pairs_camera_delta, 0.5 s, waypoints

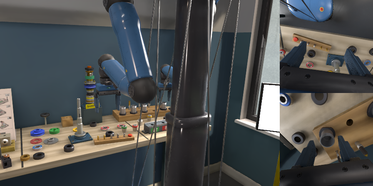R 180 47 1632, -2 97 23, -99 0 -11, 56. L -156 75 1064, -2 97 23, -89 9 -45, 94. Base. Camera 548, 2 -97 -24

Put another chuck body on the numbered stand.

R: position x=-2 y=+40 z=+13 rotation rx=+0.2 ry=-0.1 rz=+0.2 | L: position x=+0 y=+0 z=-1 | base forward=+0 left=+0 turn_left=+0.0
